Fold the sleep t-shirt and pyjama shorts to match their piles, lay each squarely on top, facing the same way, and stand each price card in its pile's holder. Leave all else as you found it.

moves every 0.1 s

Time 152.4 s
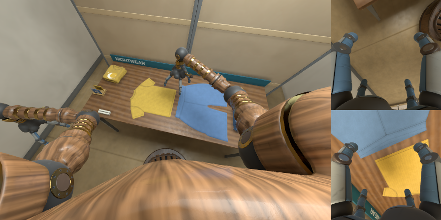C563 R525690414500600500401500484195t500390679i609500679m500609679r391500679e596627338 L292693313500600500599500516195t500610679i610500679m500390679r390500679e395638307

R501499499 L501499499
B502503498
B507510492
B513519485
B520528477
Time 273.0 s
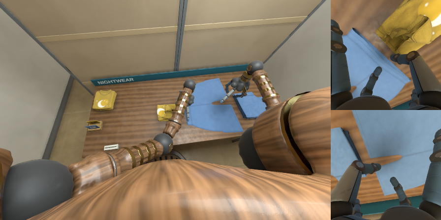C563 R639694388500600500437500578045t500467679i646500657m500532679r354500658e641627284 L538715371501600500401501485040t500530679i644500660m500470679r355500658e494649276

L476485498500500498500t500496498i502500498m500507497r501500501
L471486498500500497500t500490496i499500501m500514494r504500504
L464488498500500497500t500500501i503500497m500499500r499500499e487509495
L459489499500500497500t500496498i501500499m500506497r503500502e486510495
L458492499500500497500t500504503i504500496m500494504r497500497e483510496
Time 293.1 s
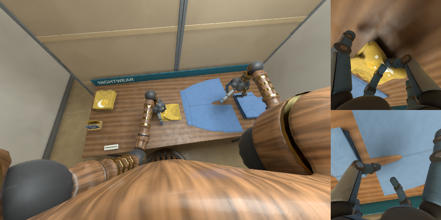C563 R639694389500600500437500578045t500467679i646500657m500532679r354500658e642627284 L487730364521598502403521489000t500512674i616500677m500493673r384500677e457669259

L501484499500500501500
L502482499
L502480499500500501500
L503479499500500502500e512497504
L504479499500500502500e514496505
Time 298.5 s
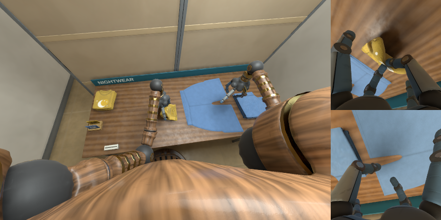C563 R639694389500600500437500578045t500467679i646500657m500532679r354500658e642627284 L495705364513599502402513488000t500512674i616500677m500493673r384500677e468665264

L503491499
L503490499499500501500
L502490499
L502490499500500501500
L503489499
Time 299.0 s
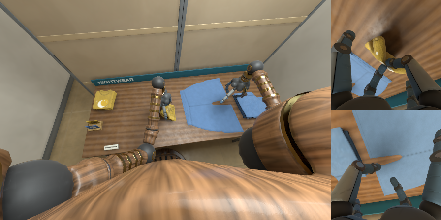C563 R639694388500600500437500578045t500467679i646500657m500532679r354500658e641627284 L496700364511599501401511488000t500512674i616500677m500493673r384500677e470664266

L503489499500500501500
L502488499500500502500e513494505
L502487500e524490503
L503487500500500501500e532487500
L503487498500500502500e533485500
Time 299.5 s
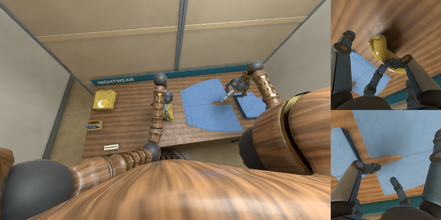C563 R639694388500600500437500578045t500467679i646500657m500532679r354500658e642627284 L498693365510600501401510488000t500512674i616500677m500493673r384500677e480660267

L502485498e533484500
L500484499500500502500e533482501
L500483499500500503500e531481502
L500481499500500503500e530480503
L500479499500500503500e529480504
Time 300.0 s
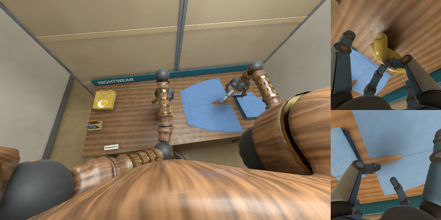C563 R639694389500600500437500578045t500467679i646500657m500532679r354500658e641627284 L499685365506600501401506488000t500512674i616500677m500493673r384500677e496651266

L499478500500499503500e527479505
L499477500500499503500e524479505
L499479500500499503500e520481505
L499481500500499503500e517484505
L497484501501497503500e515486504
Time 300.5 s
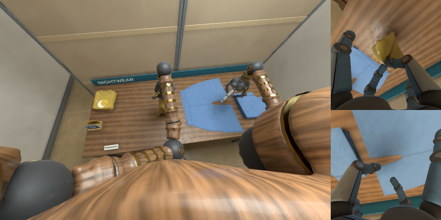C563 R639694389500600500437500578045t500467679i646500657m500532679r354500658e641627284 L498674365501600501401502487000t500512674i616500677m500493673r384500677e508642268

L495487502501494502500e514486504
L491489503501492500500e515483505
L486490505501491500500e516481506
L482490507502491500500e516479509
L479490509502491500500e515477512
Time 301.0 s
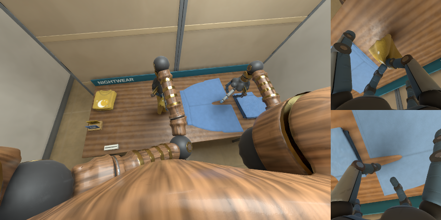C563 R639694389500600500437500578045t500467679i646500657m500532679r354500658e641627284 L493668368500600503404501472000t500512674i616500677m501493673r384500677e516632271

L475491510501491501500e516473515
L473492511501490501500e517469517
L473493511502490500500e517466518
L472494511502490500500e515464519
L472494510502490501500e509469520
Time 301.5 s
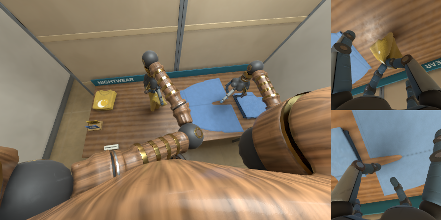C563 R639694388500600500437500578045t500467679i646500657m500532679r354500658e641627284 L478664375500600506411503455000t500512674i616500677m501493673r384500677e524615280

L473495510502490501500e500482519
L473495511502490500500e494492520
L471496511502490499500e490495522
L470496512501490499500e489496522
L470495512501490500500e488495523
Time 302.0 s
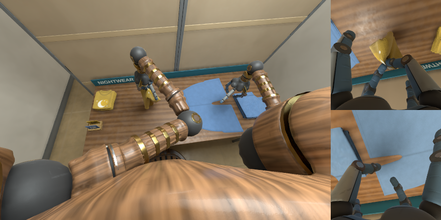C563 R639694388500600500437500578045t500467679i646500657m500532679r354500658e641627284 L463662382500600508421505439000t500512674i616500677m501493673r384500677e522609292

L469496512502490500500e488494523
L469496512502490499500
L468496512502490499500
L467496513502490499500
L466496513502490499500
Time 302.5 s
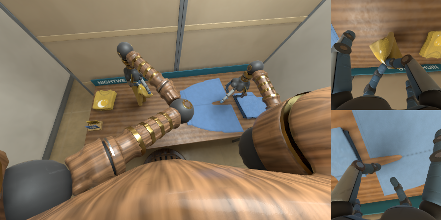C563 R639694388500600500437500578045t500467679i646500657m500532679r354500658e641627284 L446660390500599510435508425000t500512674i616500677m502493673r384500677e514606305

L466497512502490499500e483493523
L467497512502490500500e483492522
L467497512501490500500e481493522
L467497512502490499500e479494521
L469498510502491499500e480494519
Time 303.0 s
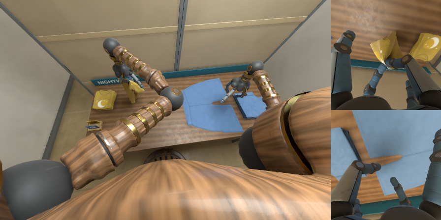C563 R639694388500600500437500578045t500467679i646500657m500532679r354500658e641627283 L428659398499599512451510414000t500512674i616500677m502493673r384500677e503602317

L481498505501495500500
L494499501
hold
hold
L499499498
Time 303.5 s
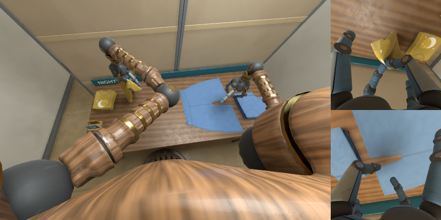C563 R639695388500600500437500578045t500467679i646500657m500532679r354500658e642627283 L424659399499599513454511412000t500512674i616500677m502493672r384500677e500601320

hold
L497500498
hold
hold
hold
